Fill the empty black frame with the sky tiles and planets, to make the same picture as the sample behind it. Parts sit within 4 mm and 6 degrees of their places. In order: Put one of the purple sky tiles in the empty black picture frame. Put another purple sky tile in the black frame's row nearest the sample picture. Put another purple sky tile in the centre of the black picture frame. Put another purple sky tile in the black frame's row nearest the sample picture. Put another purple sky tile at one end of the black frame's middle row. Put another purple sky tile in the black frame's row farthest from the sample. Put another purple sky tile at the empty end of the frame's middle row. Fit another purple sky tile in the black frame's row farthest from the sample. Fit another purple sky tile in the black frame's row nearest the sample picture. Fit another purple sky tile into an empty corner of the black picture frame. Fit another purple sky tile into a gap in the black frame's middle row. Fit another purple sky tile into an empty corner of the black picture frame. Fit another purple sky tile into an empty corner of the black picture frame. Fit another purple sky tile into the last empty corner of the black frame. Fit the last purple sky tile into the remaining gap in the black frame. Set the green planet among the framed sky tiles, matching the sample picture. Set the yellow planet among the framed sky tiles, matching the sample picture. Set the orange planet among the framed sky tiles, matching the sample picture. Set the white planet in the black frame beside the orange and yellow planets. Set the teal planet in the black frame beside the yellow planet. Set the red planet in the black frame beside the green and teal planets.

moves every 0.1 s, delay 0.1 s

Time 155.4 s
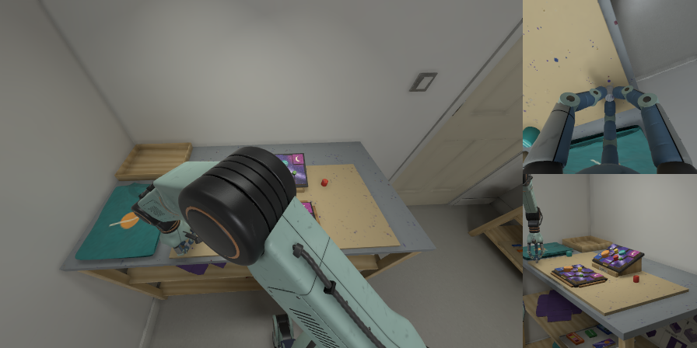C547 R433651309500600500422500437012t500486647i511507647m487508647e495537277

R512491505500496500500
R527484511500490500500
R542478518500484500500
R553479523500480500500
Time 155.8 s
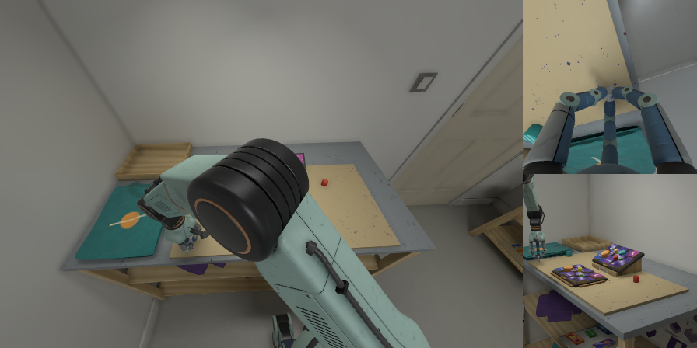C547 R439648312500600500427500431011t500487647i511506647m487507646e500533277

R558485525500478500500
R559491525500478499500
R559496525500478499500
R558499525500477499500
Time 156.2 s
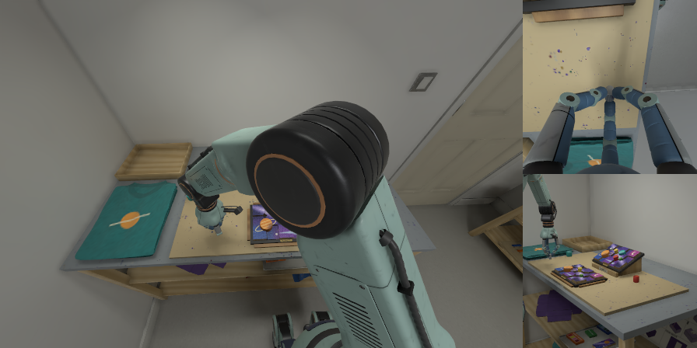C547 R464641322499600500452500412011t500487647i511506647m487507646e515523279

R559500525500477499500
R559500525500478500500
R557500525501478500500
R546500520501482499500
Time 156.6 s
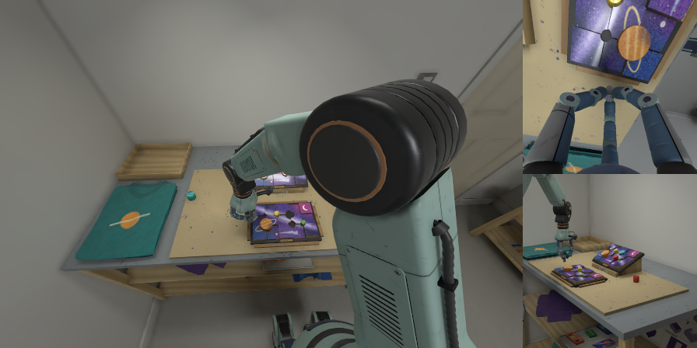C547 R490641333499600500484500401011t500487647i511506647m487507646e528520281

R532501514500487499500
R517500507500493499500
R506500503
hold
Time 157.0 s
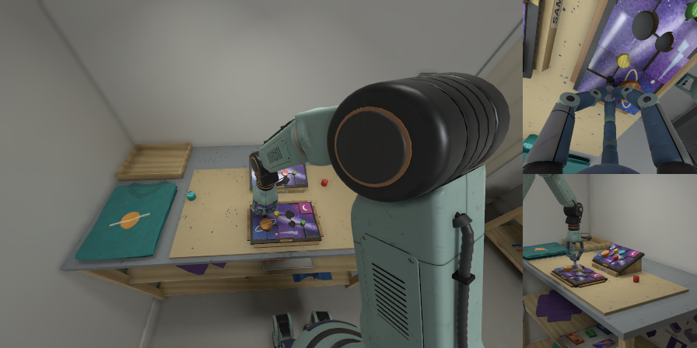C547 R505641339499600500504500400011t500487647i511506647m487507646e534519283

hold
hold
R501507500500502500500
R502514500500504499500
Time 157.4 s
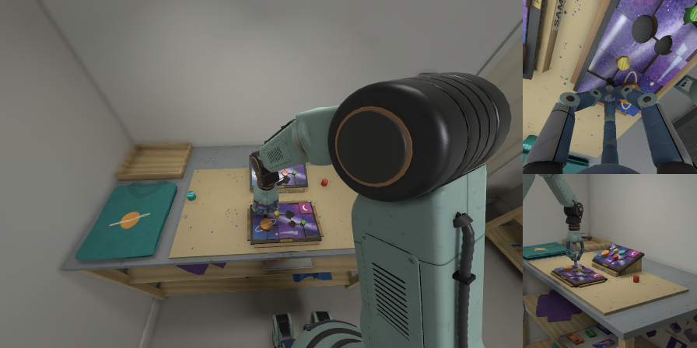C547 R505641339500600500504500400011t500487647i511506647m487507646e534519283

R501515500
R500512500
R500510500
R500508500
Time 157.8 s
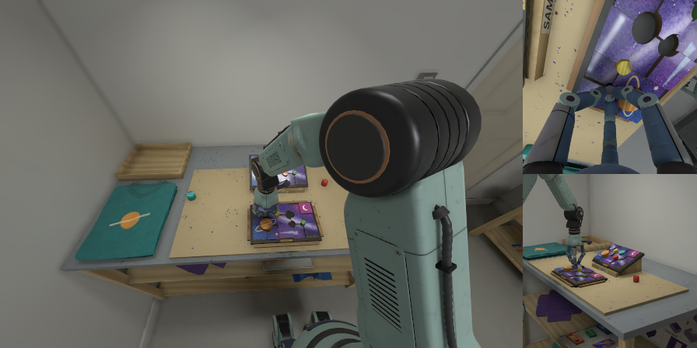C547 R505647339501600500501500400011t500487647i511506647m487507646e533521286

R500505501
R500503501
R500502500
R500502499
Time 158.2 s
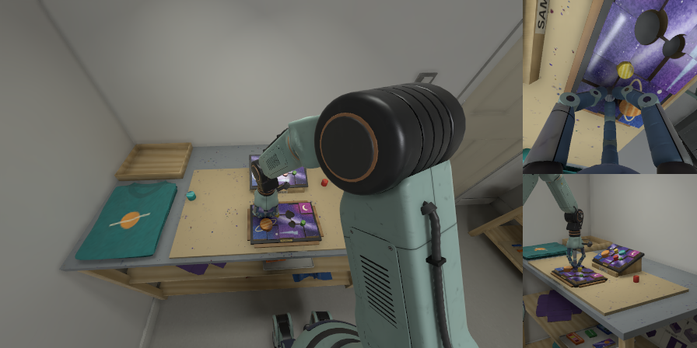C547 R505649340501600500501500400011t500487647i511506647m487507646e532523287

hold
hold
hold
Rt500502499i498498499m502499499
Rt500501500i499500500m501500500
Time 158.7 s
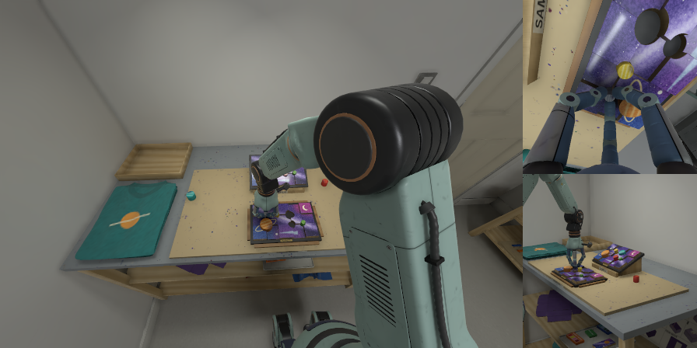C547 R505650339501600500501500400011t500487647i511506647m487507646e532523288

Rt500498500i502501500m498501500
Rt500496500i503502500m497502500
hold
Ri503502500
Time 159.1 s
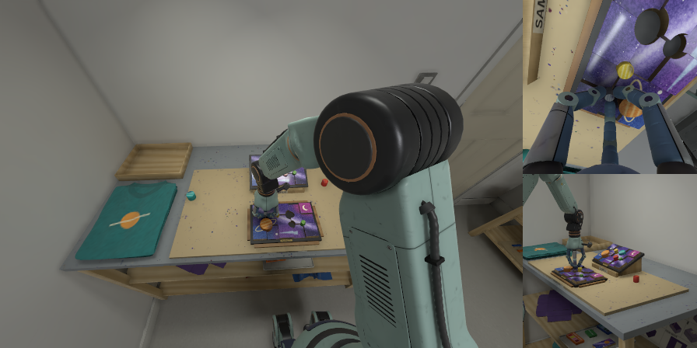C547 R505650339501600500501500400016t500484647i513508647m485509646e532523288

Ri502501500m500499500
Rm501499500
R500497500
R500493500
R499489501
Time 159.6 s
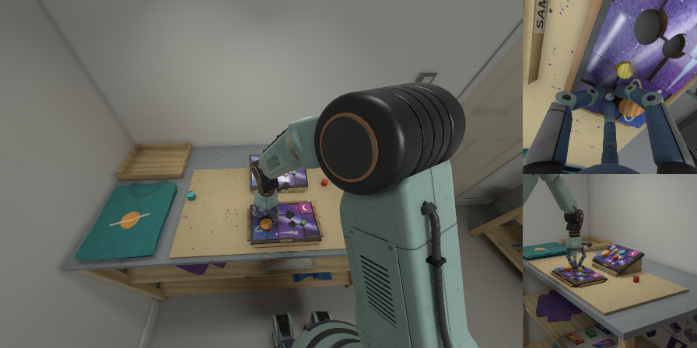C547 R505649339501600500501500400019t500482647i515509647m485509646e532523287

R499488501
R500491500
R500496500
R500499500
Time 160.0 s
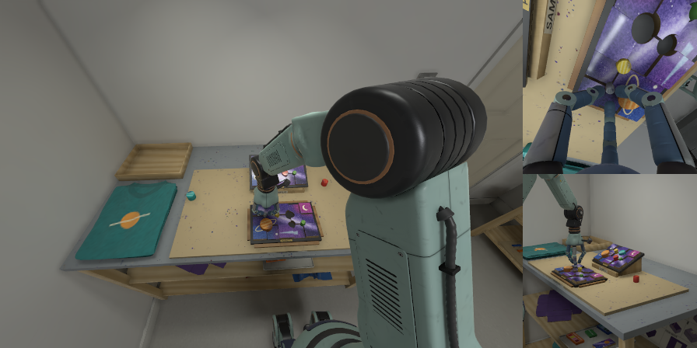C547 R505645339501600500501500400019t500482647i515509647m485508646e533521285

hold
hold
B500502500
B500507500
B500515500
